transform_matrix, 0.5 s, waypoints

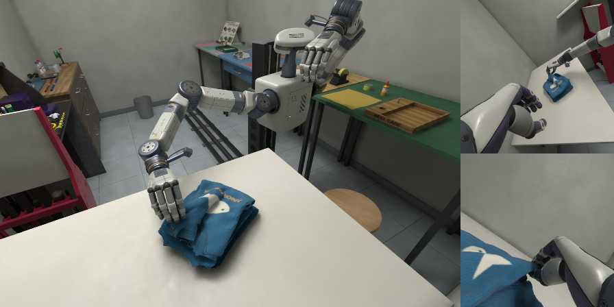R 388 -809 908, 70 -15 -70, 68 -14 72, 1, tips 14 36 125, 22 52 126, 4 51 127, -12 46 122, -28 49 109. L 370 -306 1143, 5 -25 -97, -13 96 -25, 22, tips 15 -28 124, 21 -66 125, 4 -65 125, -13 -67 121, -28 -68 109. Base. Camera 777 -917 1362, -66 48 -58, 61 79 -5
right matrix: 0.208 0.683 0.700 0.388 0.978 -0.144 -0.150 -0.809 -0.002 0.716 -0.698 0.908; gripper: 0.001; thumb: 0.014 0.036 0.125; index: 0.022 0.052 0.126; middle: 0.004 0.051 0.127; ring: -0.012 0.046 0.122; little: -0.028 0.049 0.109
left matrix: -0.991 -0.128 0.048 0.370 -0.136 0.959 -0.248 -0.306 -0.014 -0.252 -0.968 1.143; gripper: 0.022; thumb: 0.015 -0.028 0.124; index: 0.021 -0.066 0.125; middle: 0.004 -0.065 0.125; ring: -0.013 -0.067 0.121; little: -0.028 -0.068 0.109
base: 0.000 0.000 0.000

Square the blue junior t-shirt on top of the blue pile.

right matrix: 0.262 0.673 0.691 0.378 0.965 -0.182 -0.189 -0.812 -0.001 0.717 -0.697 0.903; gripper: 0.000; thumb: 0.017 0.053 0.120; index: 0.021 0.045 0.123; middle: 0.005 0.044 0.124
left matrix: -0.991 -0.128 0.048 0.370 -0.136 0.959 -0.248 -0.306 -0.015 -0.252 -0.968 1.143; gripper: 0.023; thumb: 0.015 -0.027 0.124; index: 0.021 -0.066 0.126; middle: 0.004 -0.066 0.125; little: -0.028 -0.067 0.109
